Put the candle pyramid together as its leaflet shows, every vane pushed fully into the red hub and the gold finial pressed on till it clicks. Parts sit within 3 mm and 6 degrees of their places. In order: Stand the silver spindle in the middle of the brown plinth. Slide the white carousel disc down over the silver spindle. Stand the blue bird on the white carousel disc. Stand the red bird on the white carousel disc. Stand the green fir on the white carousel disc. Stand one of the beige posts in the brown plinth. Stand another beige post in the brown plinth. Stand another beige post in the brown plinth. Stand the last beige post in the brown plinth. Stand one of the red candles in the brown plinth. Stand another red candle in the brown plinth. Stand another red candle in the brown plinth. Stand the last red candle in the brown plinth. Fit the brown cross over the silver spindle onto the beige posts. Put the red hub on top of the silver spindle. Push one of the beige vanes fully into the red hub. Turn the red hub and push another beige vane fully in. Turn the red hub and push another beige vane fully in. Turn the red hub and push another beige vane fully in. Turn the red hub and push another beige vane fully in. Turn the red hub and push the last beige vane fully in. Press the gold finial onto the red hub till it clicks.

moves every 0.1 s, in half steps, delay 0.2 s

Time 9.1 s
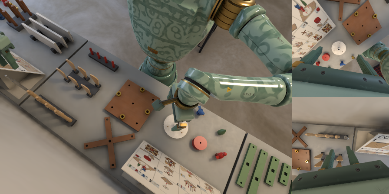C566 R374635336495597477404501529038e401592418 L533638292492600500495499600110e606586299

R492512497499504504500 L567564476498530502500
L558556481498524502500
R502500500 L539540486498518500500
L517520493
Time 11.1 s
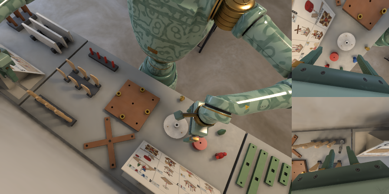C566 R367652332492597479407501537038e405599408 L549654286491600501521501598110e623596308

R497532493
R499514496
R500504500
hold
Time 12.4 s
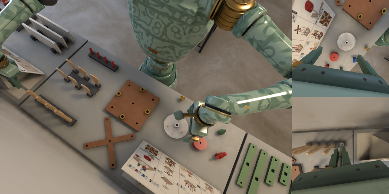C566 R366663329492597479407501537012e407604403 L549654286491600501521501598110e623596308

R534430513500490500500e479464543
R559424523500482500500
R580422531500474500500
R594424531500470498500
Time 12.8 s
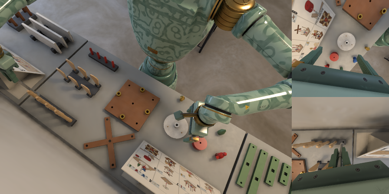C566 R369652330492597478406500534012e404599408 L549654286491600501521501598110e623596308

R601430528500468498500
R608440523500466498500
R614448522500464498500
R619458517502464498500
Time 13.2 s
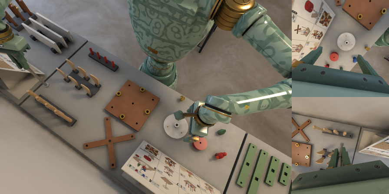C566 R391634337496597476401499511012e400593421 L549654286491600501521501598110e623596308

R621466513502464498500
R624476507500462498500
R627484504500460498500
R628494498502460498500
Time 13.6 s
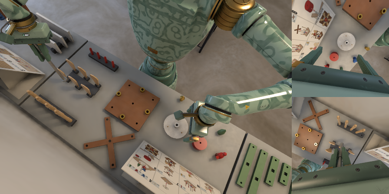C566 R416626341502597476401499485012e400589423 L549654286491600501521501598110e623596308

R629500494500462498500
R627508490500462498500
R625516487500462500500
R618526482500464500500
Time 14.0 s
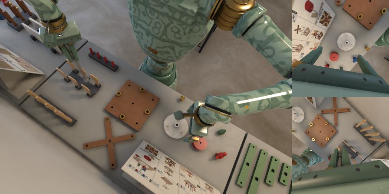C566 R440626341508597478408499461012e402587415 L549654286491600501521501598110e623596308

R608530481500466500500
R588528481500472498500
R572528483500478498500
R572538479498478498500
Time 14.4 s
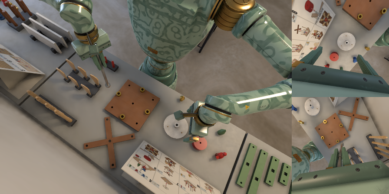C566 R467631337514597482423499436012e408589399 L549654286491600501521501598110e623596308

R583550475498474500500
R590562468500472500500
R586568465500472500500
R563568475498480500500
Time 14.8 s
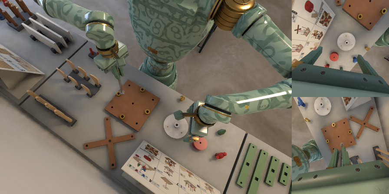C566 R483641331517597485436499423012e417595387 L549654286491600501521501598110e623596308

R534560487498488500500
R515538496
R504518499
hold
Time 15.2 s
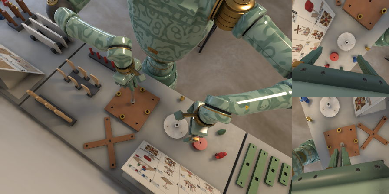C566 R495654327519597488447500415012e427605378 L549654286491600501521501598110e623596308

hold
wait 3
R495504503
R493508505
R495510503
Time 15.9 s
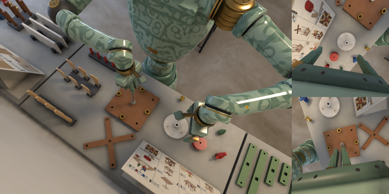C566 R495656326519597487447499415012e428607378 L549654286491600501521501598110e623596308

R498510502
R500510502
R500510502
R500512502
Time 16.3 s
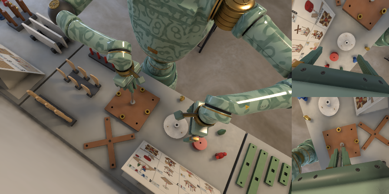C566 R494658327519597487447499415012e427608379 L549654286491600501521501598110e623596308

R500514500
R500512500
R500510502
R500506502
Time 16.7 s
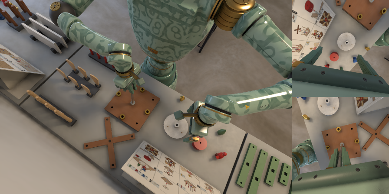C566 R494661327519597487447499415012e427610379 L549654286491600501521501598110e623596308

hold
hold
R500502500500500500511 L484510501495508493500
R500498502 L465526503488516484500
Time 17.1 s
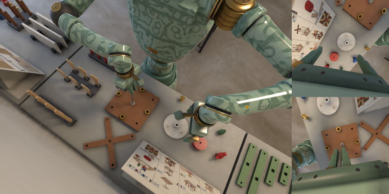C566 R494662327519597487447499415012e427611379 L549654286491600501521501598110e623596308

R495482503 L448546506482524473500
R491458505 L439560513477532464500
R487432508 L444570532472536459500
R482412511e481446505 L460574548470538459460
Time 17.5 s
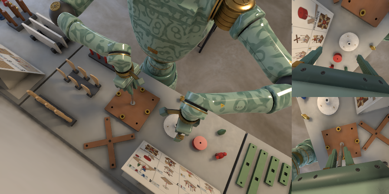C566 R494659327519597487447499415023e427610380 L541662287506600492535505594110e612598302

R477408517500502502500 L486574561470538459460
R464418523499508504500 L512572565472538459460
R431462538500524512500 L531576558472538459482
R401508553501540522500 L542578543474536461500
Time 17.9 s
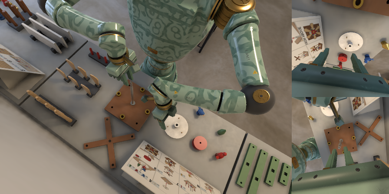C566 R489642330518597486446498416023e423599381 L535678297530589467561508579070e586605296

R385530559500546524500 L539570520480526471500
R383530561500546524500e450486573 L532554501489516482500
R383526563500546526500e454488576 L519532495495508491500
R383522565500546526500 L509514497
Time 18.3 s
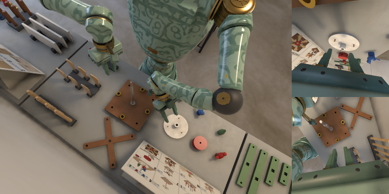C566 R468643341499599483425488435023e413590392 L543694304541573445579502562052e571615298

R380520566501540522500
R382520567501532516500
R385520565502520510500
R387520563501508506500
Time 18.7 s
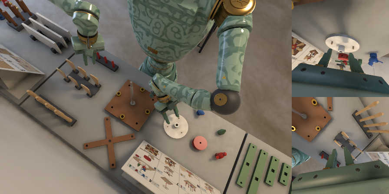C566 R446647353480597485413476458023e404588410 L545697303541571443580501560052e571619299

R391520562
R400522559502502502500
R422518546
R446510532
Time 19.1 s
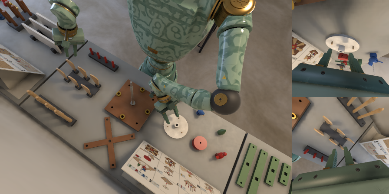C566 R422652366475596487410472465023e399592434 L545697303541571443580501560052e571618299

R473504516
hold
hold
hold
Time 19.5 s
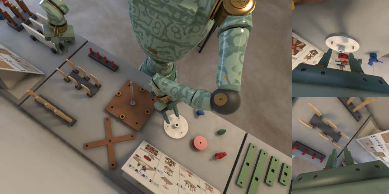C566 R410654373474596488410472466023e399594447 L545697303541571443580501560052e571618299

hold
L512510490
L521522481500500498500
L526528476
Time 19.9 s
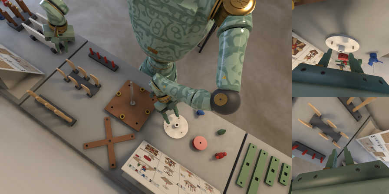C566 R410654373474596488410471466023e399594447 L545697303541571443580501560052e571618299

L524528475
L519524481
L512518486
L505510493
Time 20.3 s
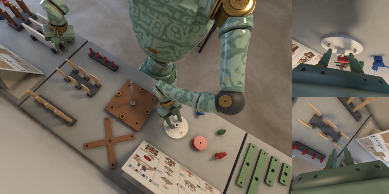C566 R410654373474596488410471466023e399594447 L550703298542571443580500560052e576621300

hold
hold
L500500500500500500460
L500500500498500500460
L500500500498500500460
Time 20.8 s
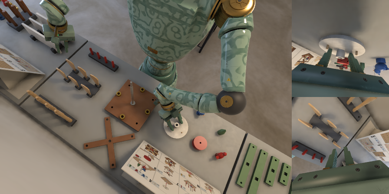C566 R410654373474596488410471466023e399594447 L551705296542571443580500560052e578622300

L502500500500500500500
hold
hold
hold
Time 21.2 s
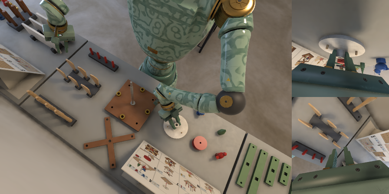C566 R410654373474596488410471466023e399594447 L551705296542570443580500560025e578622300

L500478498
L499452496
L492422485500502500500
L486400474
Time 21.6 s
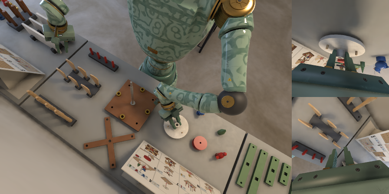C566 R410654373474596488410471466023e399594447 L551702296542571443580500560025e579621300

L473392465500504500500
L457394463
L436404470498504498500
L416416481498506500500
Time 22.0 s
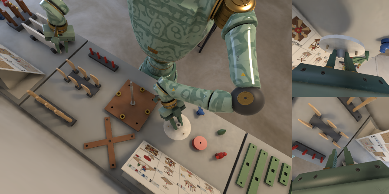C566 R410654373474596488410471466023e399594447 L547681290540571442582501558025e581608296

L400430492498506500500
L392442501500504500500
L389448511500506500500e410474516
L390450517500506502500
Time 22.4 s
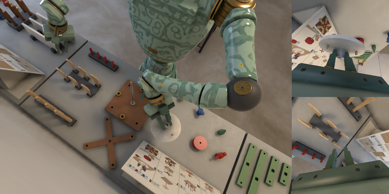C566 R410654373474596488410471466023e399594447 L528664287538571441584501555025e570596295

L391450521500506502500
L395448526500506502500
L407448528
L421452528498504502500e438478537
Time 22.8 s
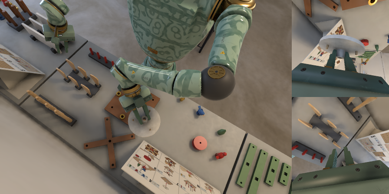C566 R410654373474596488410471466023e399594447 L504653291536571440586501552025e550590300

L435456528498504502500e450482533
L444458532500504500500
L439450543500504500500
L435444555500506500500
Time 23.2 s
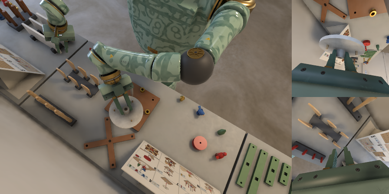C566 R410654373474596488410471466023e399594447 L489644296534571438587501550025e535584308

L452460559
L477480553
L495494532500502502500
L502502512
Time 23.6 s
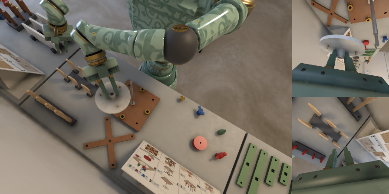C566 R409654373474596488410471466023e399594447 L476634308532571437588501547025e525577318

L504502501500500500500
L502500500
hold
hold
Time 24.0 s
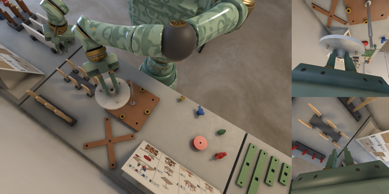C566 R410654373474596488410471466023e399594447 L476634311532571437589501546025e523576320

hold
hold
hold
L502500500
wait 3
L516500515
L532500527
L543502537e509480495
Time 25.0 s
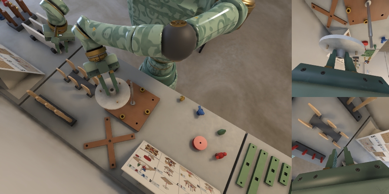C566 R410654373474596488410471466023e399594447 L476634311532571437589501546025e523576320

L548504542500498498500e510480498
L550502542
L548504540
L539514534
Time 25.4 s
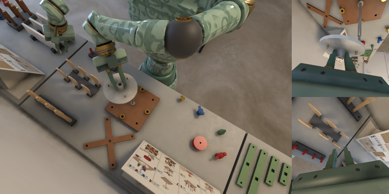C566 R410654373474596488410471466023e399594447 L484635318531571437589502546025e525571320

L529526525
L514538514502500498500
L505548507
L502540500
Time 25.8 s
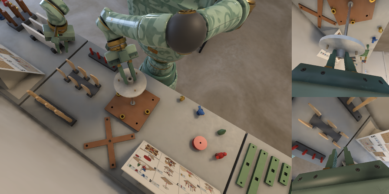C566 R410654373474596488410471466023e399594447 L492638325532571437589502546025e526568320

L502528500e495530495
L500518502
L500514502
L500510500
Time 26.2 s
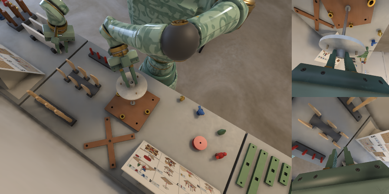C566 R410654373474596488410471466023e399594447 L493647326533571438589500546025e524575319

L502510500
hold
hold
hold
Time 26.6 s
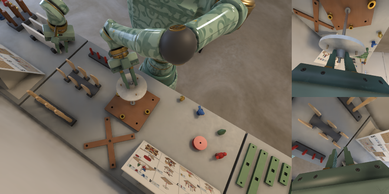C566 R410654373474596488410471466023e399594447 L493649326532571438589500546025e524578319

L500524502
L500550502
L500572502
L500584502e494578499
